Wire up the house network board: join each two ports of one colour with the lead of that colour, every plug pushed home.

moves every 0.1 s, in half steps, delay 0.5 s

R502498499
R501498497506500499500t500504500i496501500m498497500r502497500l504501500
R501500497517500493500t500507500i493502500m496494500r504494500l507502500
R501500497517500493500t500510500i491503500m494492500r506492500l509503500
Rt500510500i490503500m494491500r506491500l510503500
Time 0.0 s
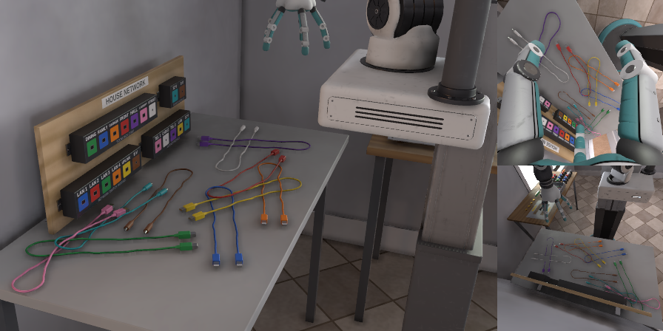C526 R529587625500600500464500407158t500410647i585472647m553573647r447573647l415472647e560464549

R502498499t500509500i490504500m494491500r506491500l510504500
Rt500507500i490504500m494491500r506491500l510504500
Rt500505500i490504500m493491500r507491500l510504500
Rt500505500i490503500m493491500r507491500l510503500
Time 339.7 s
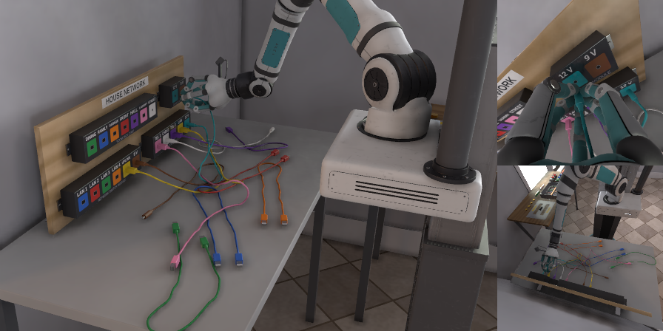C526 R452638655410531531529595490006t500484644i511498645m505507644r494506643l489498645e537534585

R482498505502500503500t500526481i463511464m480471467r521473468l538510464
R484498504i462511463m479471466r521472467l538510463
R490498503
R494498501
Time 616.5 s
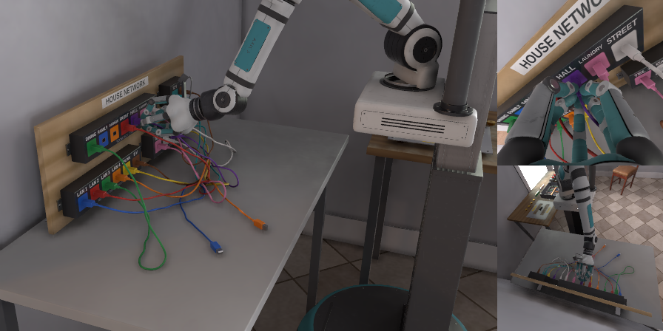C526 R432637597413537531535593488006t500482645i512495645m506505649r494505649l488495646e539527592

R490494506l506504497
R486494508
R484494509
Ri495502497r509491494
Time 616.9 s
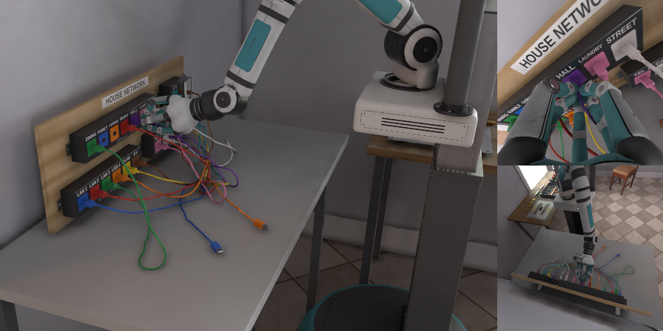C526 R433637597413538531535593488005t500482645i512495645m506503650r495504650l489494646e539527592

R483492510
R475492512
R469490515m491491494
R463490516
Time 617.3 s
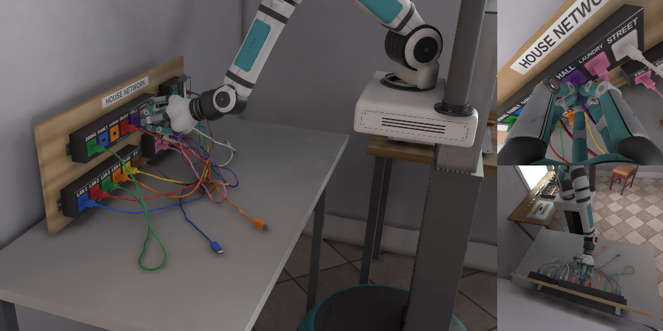C526 R432637597413538531536593488004t500483645i512496645m506504650r495504650l489495646e539527592

R460490518
R456490520
R453490519
hold
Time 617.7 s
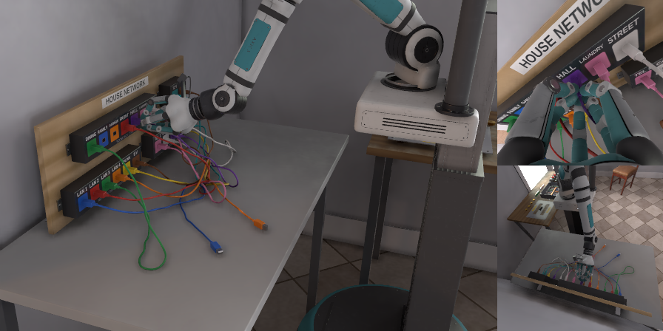C526 R432637597413538531536592488004t500483644i512497645m506504650r495504650l489496645e539527592

hold
hold
R467492514i496500498m492492494r507492494l504501498
R478494510t500497501i501498500m498500497r501500497l498499500
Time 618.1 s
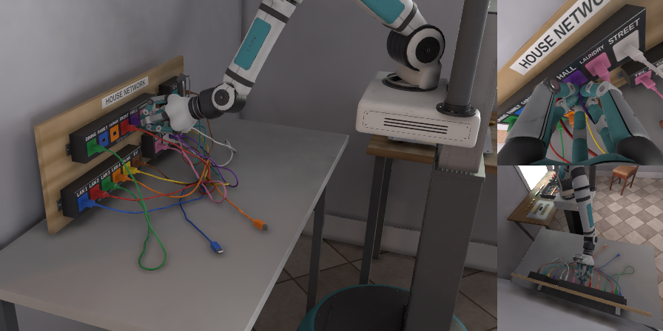C526 R432637597413539531537592488005t500484644i512497645m506505650r495505651l490497645e539528593

R490496506t500494502i507496501m505510497r494510497l491497501
R501496502t500494502i510496502m509515498r491513497l489496502
R507496501i510496502m509514496r492513496l488495502
R512496498t500498501r494508499
R518492495i502499501m502503500l497499501
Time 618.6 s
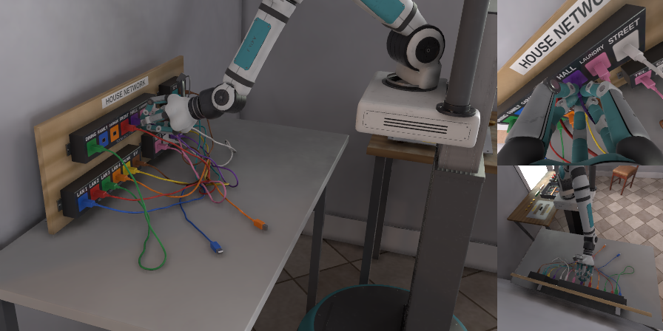C526 R432637597413539531537592488005t500483644i512497645m506505650r495506650l489497645e539527592

R524488494498500497500m500500501
R532472491493502479500l501500500
R539456492488502461500
R546454497484508463500
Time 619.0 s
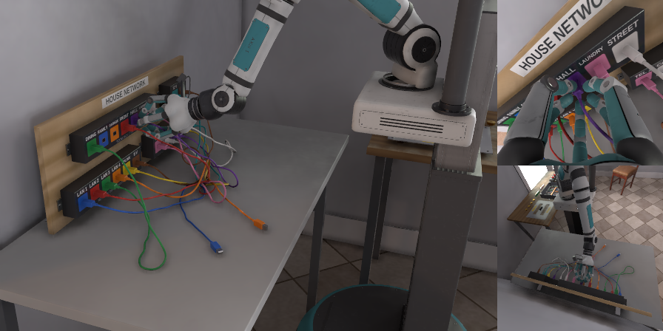C526 R432637597413537531535593487029t500478646i522493646m514518646r487518646l478493646e539527592

R550466507485514469500
R547474510487518473500
R547476515488520475500
R567480529486534476500
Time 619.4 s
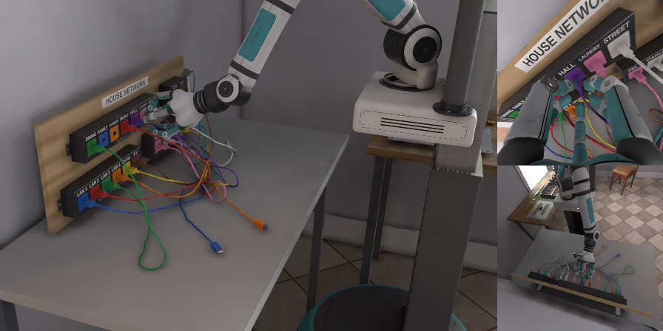C526 R439632595420551530548586483031t500477647i522493647m514519647r486519646l478493647e548518593

R589486549485552476500
R605490561484562479500
R607492564483566482500
R595494559485558485500
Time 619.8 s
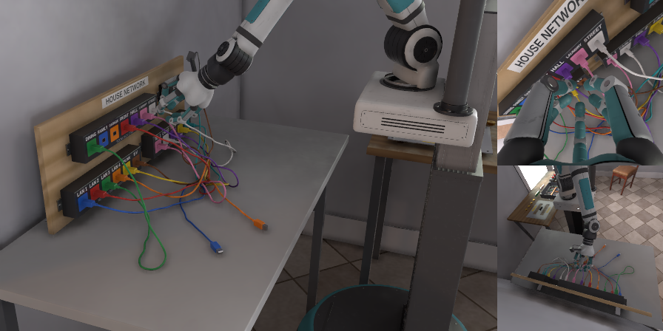C526 R449626597436569533562572468030t500477647i522493647m514519647r486519647l478493646e558509596

R575494548487546489500
R547496531492530493500
R519498514
hold
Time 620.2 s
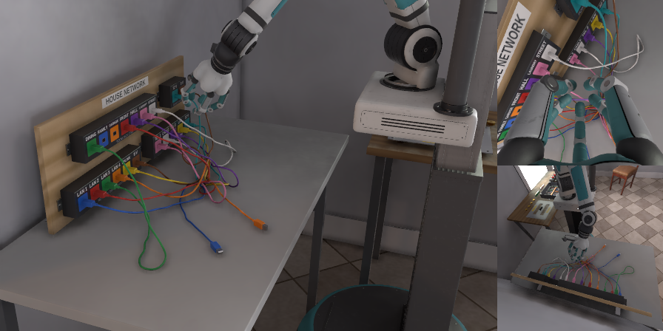C526 R470624608464582544551557435030t500477647i522493647m514519647r486519647l478493646e566504600

hold
hold
hold
hold
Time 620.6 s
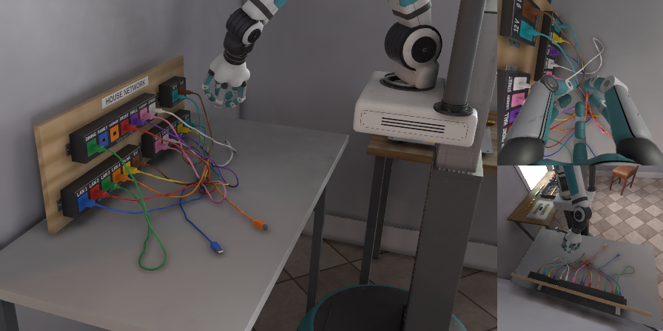C526 R481624615478587545537550422030t500477647i522493647m514519647r486519647l478493646e570502603

R504498503
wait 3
B500502500
B499506500
B498511500
R502498499 B498516500
B498521500
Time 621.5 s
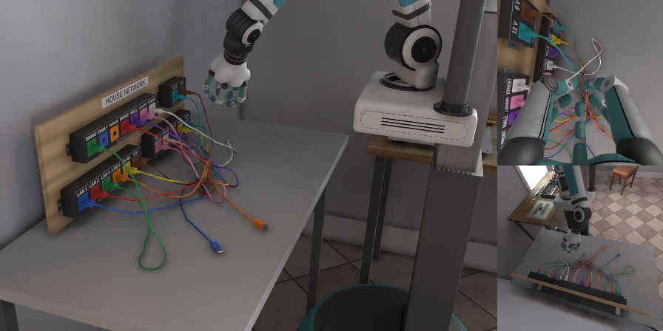C526 R481624615478586545537550422030t500477647i522493647m514519647r486519647l478493646e570502603

B497526500
B496530500
B495534500
B495538500
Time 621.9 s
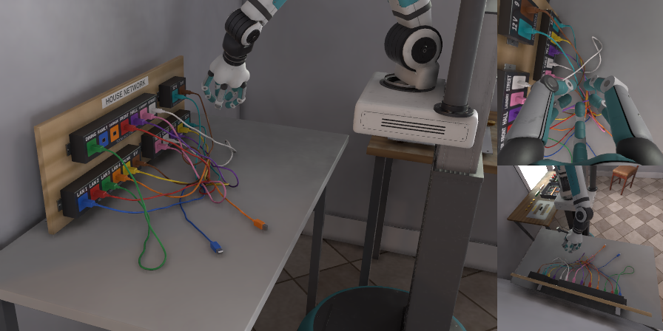C526 R480624611478587545537550422030t500477647i522493647m514519647r486519647l478493646e569502598

B495543500
B494546500
B493549500
B493552500
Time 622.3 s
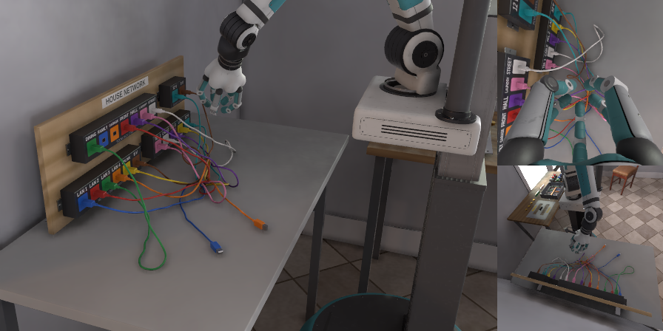C526 R477624599478587545537550422030t500477647i522493647m514519647r486519647l478493646e566502586

B493555500
B493556500
B493558500
B493559500
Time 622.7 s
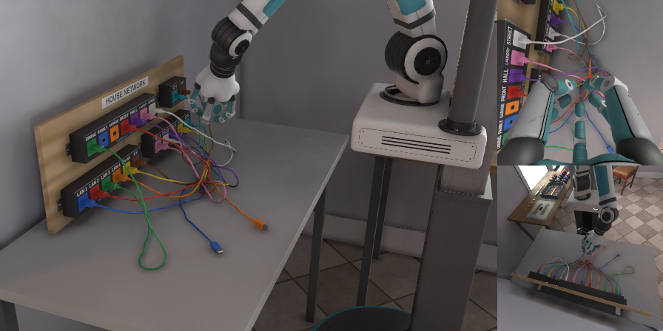C526 R473624579478587545537550422030t500477647i522493647m514519647r486519647l478493646e562502566

B492560499
B492561500
B492561500
B493560500
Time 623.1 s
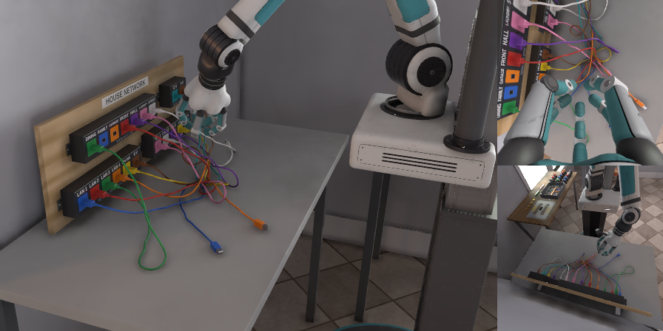C526 R468624555478586545537550422030t500477647i522493647m514519647r486519647l478493646e557502542

B493559500
B493558500
B492556500
B493553500
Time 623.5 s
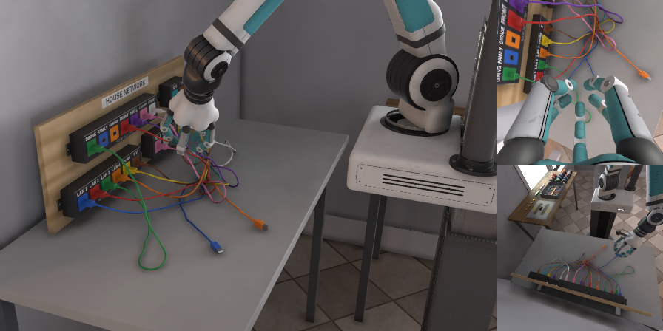C526 R462624529478586545537550422030t500477647i522493647m514519647r486519647l478493646e551502516

B493551500
B494548500
B494545500
B495541500
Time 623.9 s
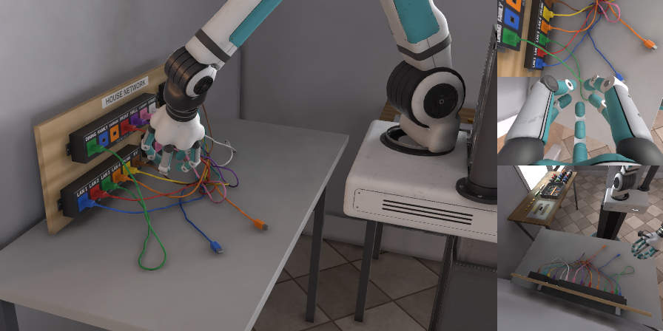C526 R457624504478586545537550422030t500477647i522493647m514519647r486519647l478493646e545502491

B495537500
B496533500
B496529500
B497524500
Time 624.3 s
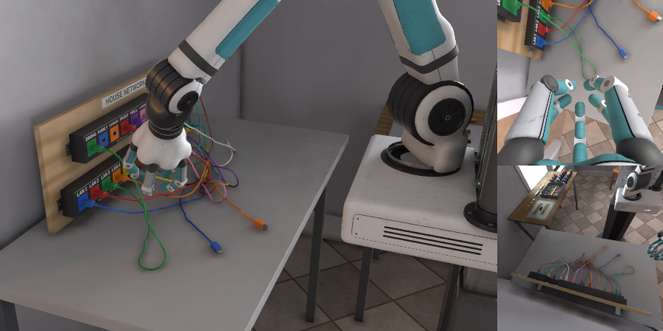C526 R452624483478586545537550422030t500477647i522493647m514519647r486519647l478493646e541502470

B498519500
B498514500
B499509499
B500504499
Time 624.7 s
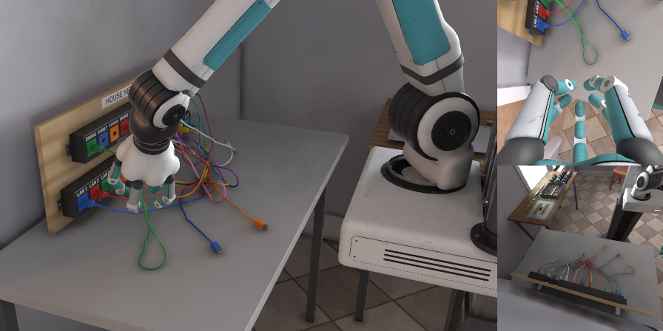C526 R449624468478586545537550422030t500477647i522493647m514519647r486519647l478493646e538502456

hold
hold
R503498501
hold
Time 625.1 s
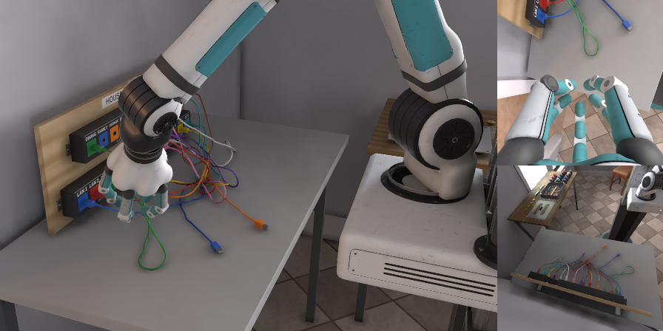C526 R448624462478586545537550422030t500477647i522493647m514519647r486519647l478493646e536502449

hold
hold
hold
R517508523497522499500
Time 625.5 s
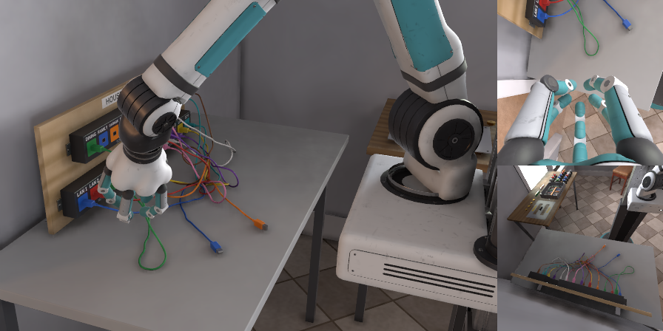C526 R448624462478587545537550422030t500477647i522493647m514519647r486519647l478493646e536502449

R532518546495546498500
R540526564493562499500
R545530573493572499500
R550532577493576499500
R552532577493576499500
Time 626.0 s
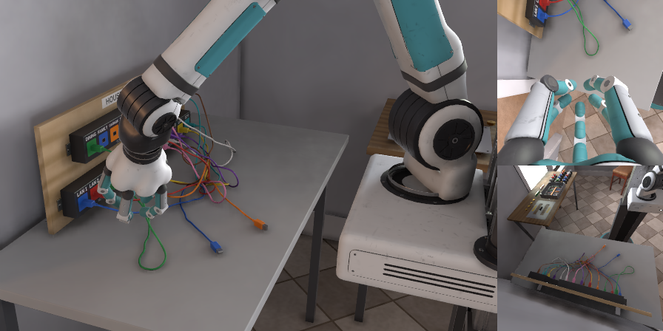C526 R448624462479587545535550421030t500477647i522493647m514519647r486519647l478493646e535502449

R552532577492574502500
R552532577493574504500
R553532578493576504500
R553530578494576506500
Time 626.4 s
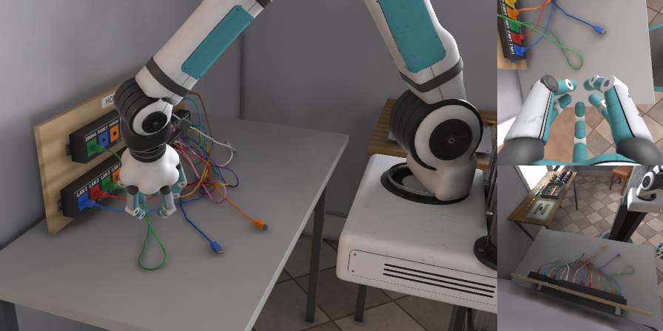C526 R457631476502589545494545411030t500477647i522493647m514519647r486519647l478493646e529505454

R553532578495574507500
R552532577497574506500
R552532577497574506500
R553532578498574508500
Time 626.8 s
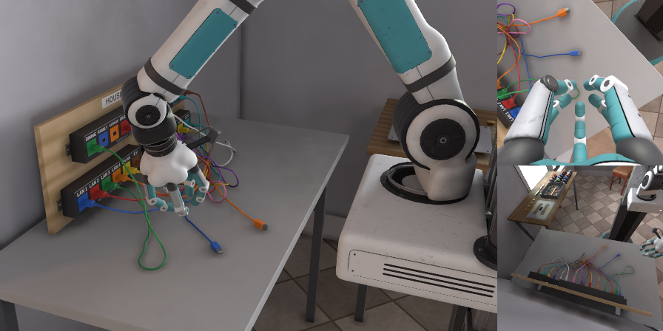C526 R469638493524592532445540426030t500477647i522493647m514519647r486519647l478493646e525508465

R553532578500574509500
R554530577502574508500
R554530577502574508500
R554532577502576508500
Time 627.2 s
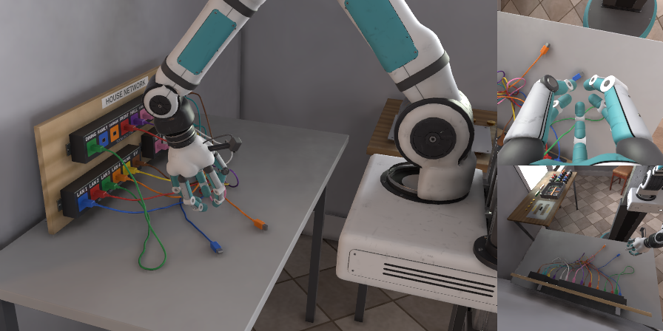C526 R480646509532594512412534467030t500477647i522493647m514519647r486519647l478493646e524512478

R553534576504576507500
R551536572506572506500
R544538558506556506500
R531538540504540503500
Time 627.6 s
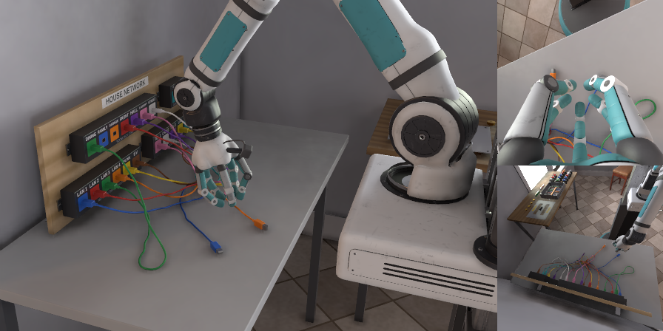C526 R491653526528596494406528521030t500477647i522493647m514519647r486519647l478493646e527515492

R515532519503520501500
R505526504503506501500
R501514497
hold
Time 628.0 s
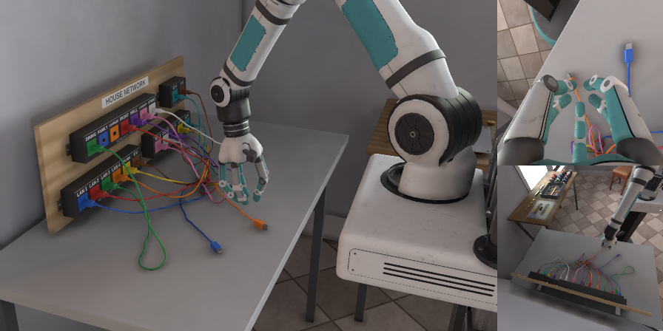C526 R502661542516597484430523568030t500477647i522493647m514519647r486519647l478493646e533520505

hold
hold
R502500499
hold
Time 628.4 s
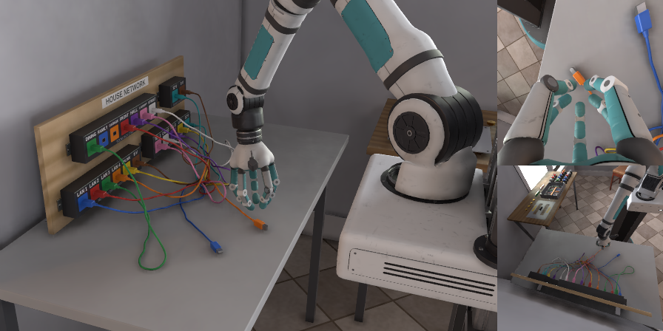C526 R504668546513598483440521577030t500477647i522493647m514519647r486519647l478493646e532524509

R502498499
hold
hold
hold
R501498497
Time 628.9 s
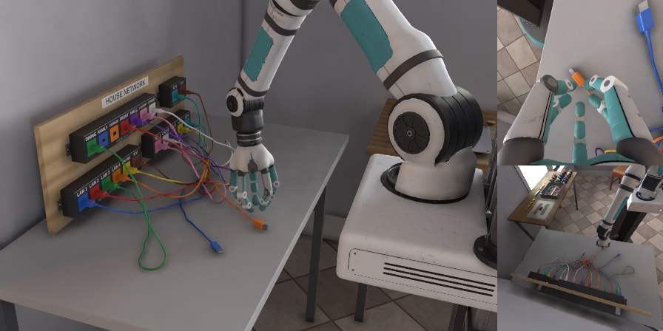C526 R504668545513598484440521577030t500477647i522493647m514519647r486519647l478493646e532524509

R500500496
hold
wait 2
R505512488500490500500
R507526480500484500500
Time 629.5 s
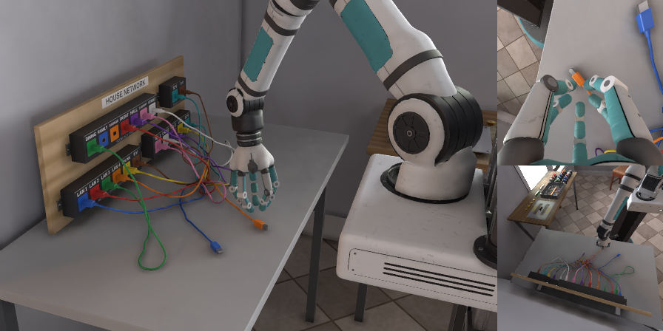C526 R504668545513598484440521577030t500477647i522493647m514519647r486519647l478493646e532524509

R510532481501488502500
R509530488502496503500
R509526491504500503500
R506518494504500503500
R503510498
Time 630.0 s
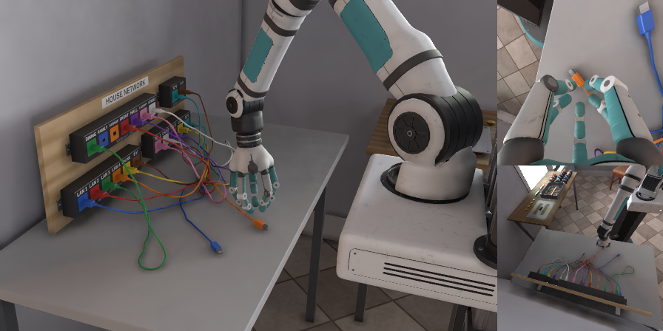C526 R505670543514598484436521574030t500477647i522493647m514519647r486519647l478493646e531525509

R500508500501500502500r501500500
R500506500
hold
hold
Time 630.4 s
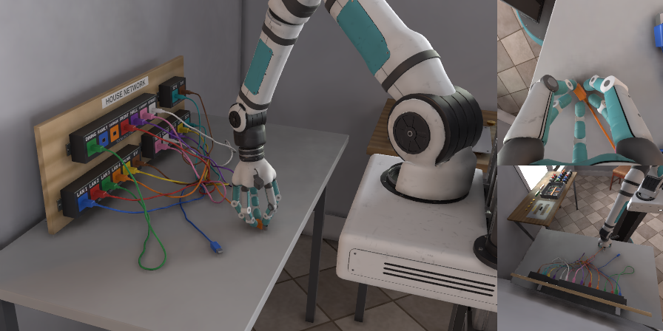C526 R506677541513598486433519572030t500477647i522493647m514519647r486519647l478493646e530527510

Ri499501500
R499502503i496502500m498497500r502497500l503501500
R497504504i494502500m497496500r503496500l504502500
R497504504r503496500l504502500
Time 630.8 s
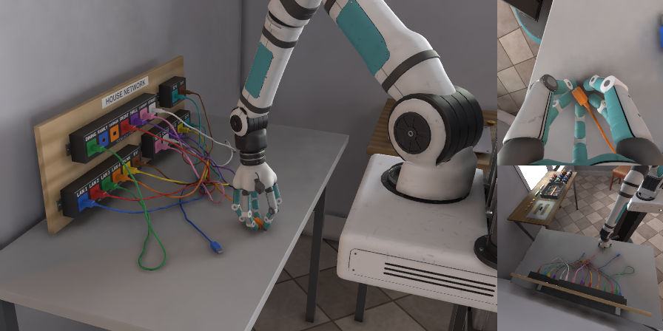C526 R506678541512598487433518572031t500476647i522493647m514519647r486519647l478493646e530527511

Ri494502500m499500500r500500499l505502500
Ri494502499m500501499r500501499l505501500
Rt500502499i494502499l505501500
Ri494502500l505501500
R500502500i495502500l505502500
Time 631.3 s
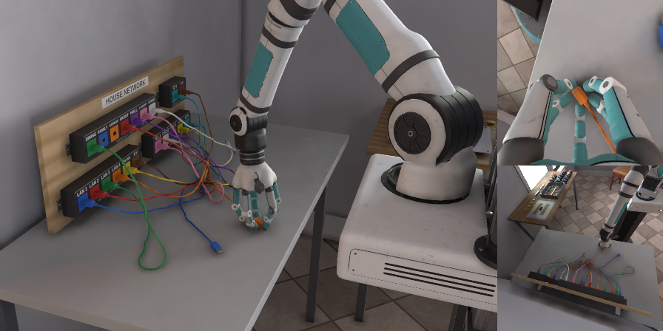C526 R506678541513598486433518572029t500475647i519494647m513517647r487517647l480494647e529528511

R499494503499500498500t500505498i493502496m495494497r504494497l507502496
R497486504492500493500t500515493i480506485m487483489r513483489l520506486
R496474505487500489500t500523486i469509473m481474478r519474478l531509474
R496466505486500487500t500522486i467509470m480475476r521475476l533510471
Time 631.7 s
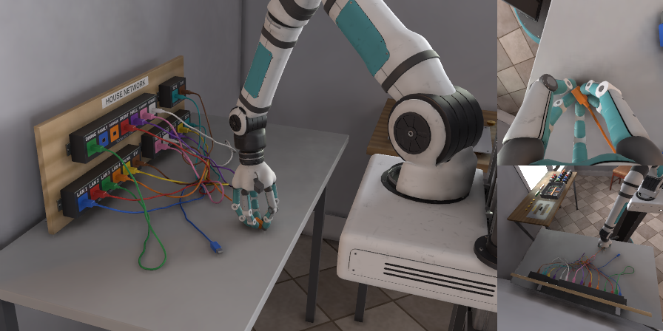C526 R506678541513598486433519572030t500475647i513496647m513517647r487518647l485495647e529528511

R496470505489500488500t500514491i467508470m480480479r521481480l533508471
R497478504491500491500t500511494i468508473m480482481r521482481l532507473
R499488503r522483481l532507474
Rm479482481
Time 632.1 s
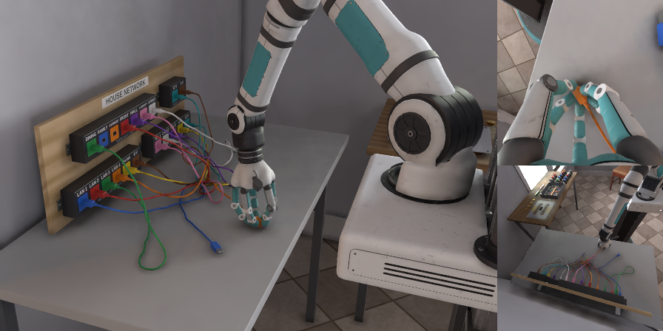C526 R505676542516597482434524571019t500481644i511498646m512512644r488512644l487497646e529528511

Ri468507472
hold
R502500499t500510494m478483480r523484480l532506473
R502512499
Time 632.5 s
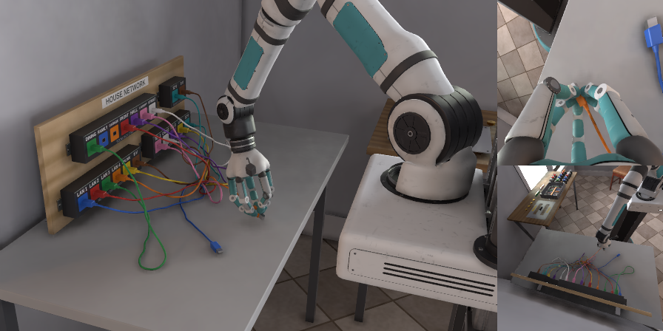C526 R504670543523594475436534569012t500487641i510498646m511509643r488509643l488498645e528529512

R502526499r524484480l533506473
R500532500
R502528499i467507471m477484480r525485480
R502516499
Rt500509494m476484480r526485480l533505472
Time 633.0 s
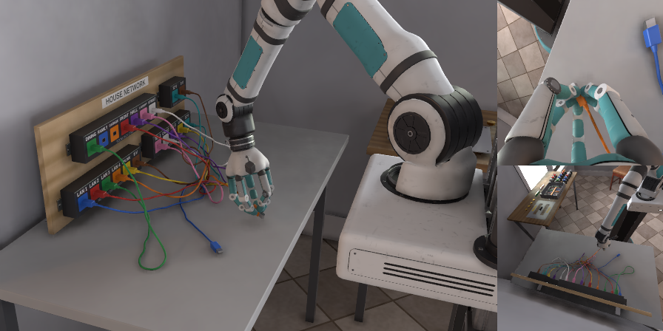C526 R505671543523594475436534569012t500488641i510498646m511509643r488509643l488497645e528530512

hold
hold
Rt500505498i481503488m489490492r514491491l519503488
Rt500501500i499500500m500499500r500499500l501500500
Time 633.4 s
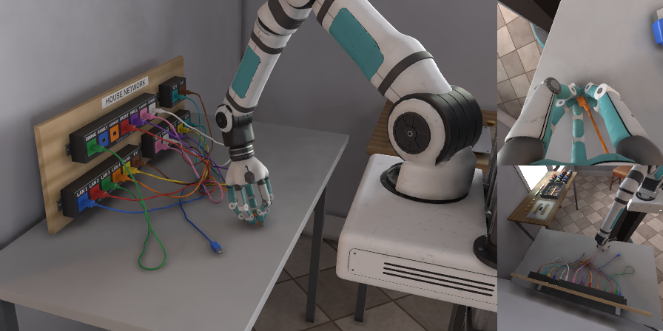C526 R504677543523594475436535569012t500488641i510498646m511509643r488509643l488497645e526534514

Rt500499500i501500500m500501500r500501500l499500500
hold
Rt500499500i500500499m499500499r500501499l500500499
Rt500498500i500500499m499501499l500500499
Rt500494501i504499499m502504500r498504500l496498499
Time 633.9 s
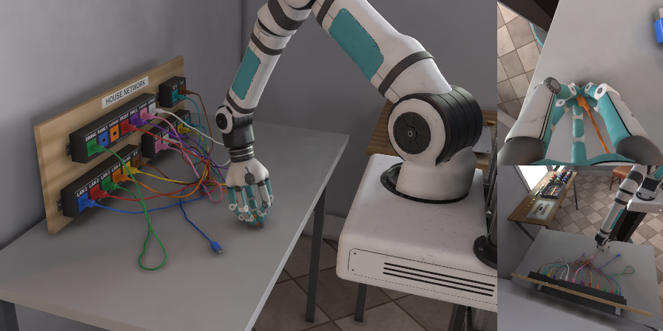C526 R504677543523594475436534569013t500487642i511498646m512509644r488510643l487497646e526534514

Rt500484503i511496499m504510501r495512501l487495499
Rt500482504i517494500m507516502r492518502l480492500
Ri516494501m506513502r495513502l485494501
Rt500494502m503508502r498506502l492497501
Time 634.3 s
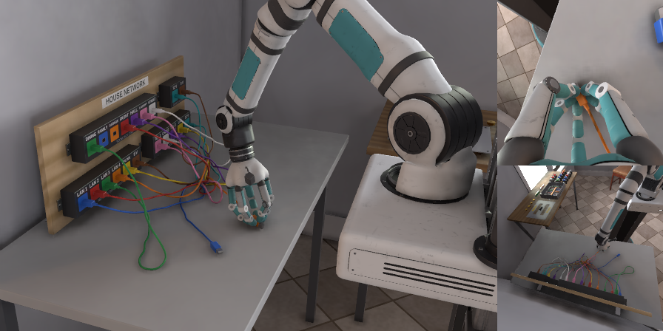C526 R504677543523594475436534569017t500486642i513497646m513511644r486511643l485497646e526534514

Rm502504502r500503502
Rt500500501m501504502r500503502l500500501
Rr500503502
Rm502505502r500504502
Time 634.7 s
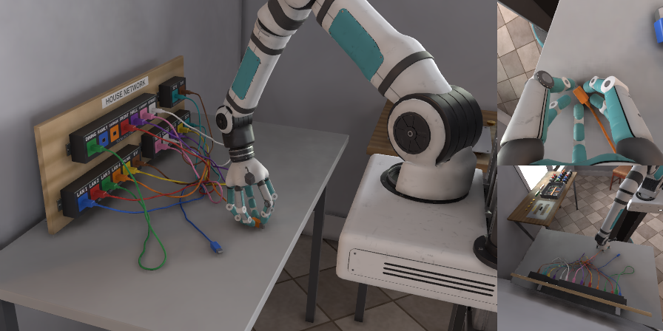C526 R504677543523594475436534569045t500469645i526492646m518523645r481524644l470491646e526534514

Rr500504502
R501498497m502505502r500505502
R501492497m502506502
R502486499r500505502
R502482499m501501501r499501501
R502474499m499498499r500498499
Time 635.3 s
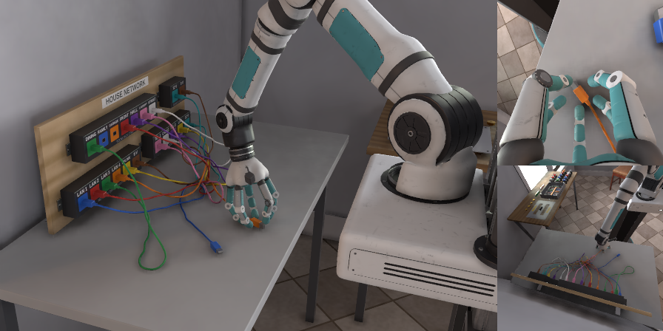C526 R504677543523594475436534569047t500467647i532490647m519525646r481525646l468490647e526534514

R502460499m499497499
R502448499
R502446499
R501460497
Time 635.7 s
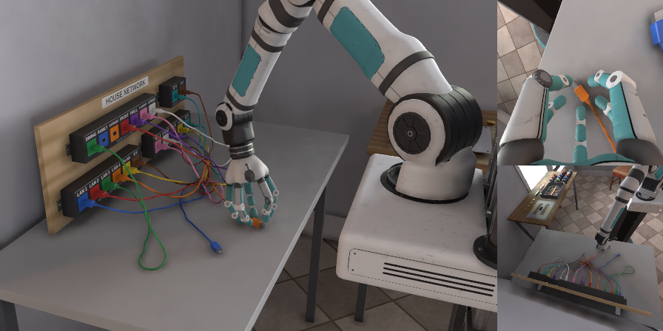C526 R504675543523594475436534569054t500467647i532490647m520530648r481530648l468490647e527532513

R502480499
hold
hold
hold
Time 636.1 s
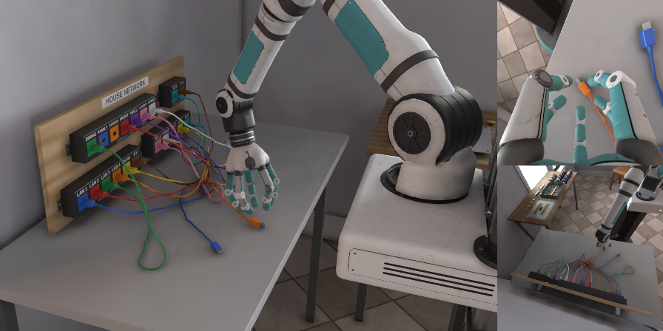C526 R504665543523594475436534569051t500467647i532490647m520527647r481527647l468490647e530526509

R497512504507498508500t500503500i497501500m498497500r502497500l504501500
R493524508515494515500t500505500i493502500m497495500r503495500l505502500
R493526508519492517500t500505500i495501500l505502500
R493526508519494517500t500505500i495501500m497495500r503495500l506502500
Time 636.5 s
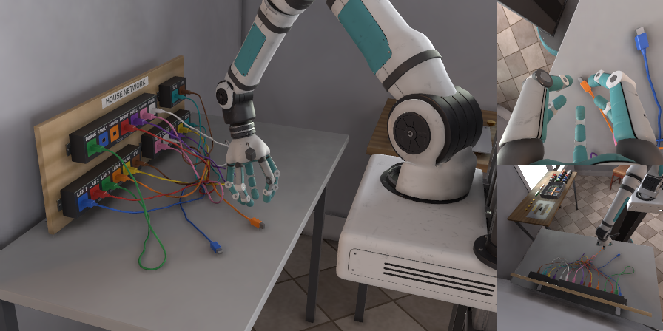C526 R504662543523594475436534569050t500467647i532490647m520527647r481527647l468490647e531525508

R493528508517494518500t500505500i495501500m497495500r503495500l506502500
R493528508517494518500t500501499i498500499m499498499r501498499l502500499
R496528505t500508497i489504495m493491495r507491495l511503495
R501526502505498504500t500501500i499500500m498499500r501499500l502500500
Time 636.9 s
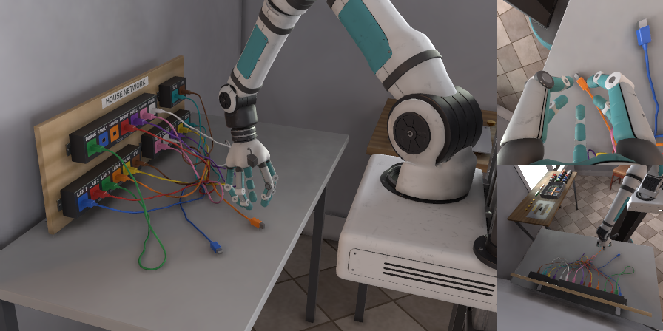C526 R503667545516597484431523569042t500471647i527492647m517524647r483524647l472491647e531524508

R502520499t500505498i493502497m495494497r505494497l508503497
R501512497t500511494i484505491m490486491r510486491l517506491
R494508494t500519489i473509482m483476481r517477481l527509481
R490504490t500515492i480507487m487482486r512483486l520506486
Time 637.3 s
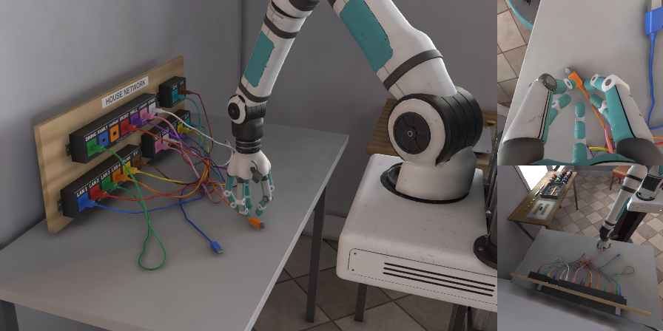C526 R501673547505600495427508568032t500476646i522493645m514519646r486519646l478493646e531524508

R490500485t500490506i513497508m507511507r492511507l486496507
R490500483i515497509r493511508l484496508
R490502483t500488506i515497507
R491504484t500489506i508498503r497505503l490497504
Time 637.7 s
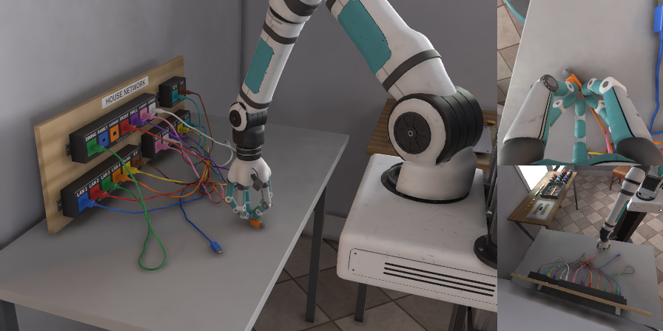C526 R501677546505600495427507568006t500487640i508496639m506508639r494508639l492497639e530526509

R491502489t500497502
R495500491r499501500l495497503
R499488494t500502499i500499500
R503472496
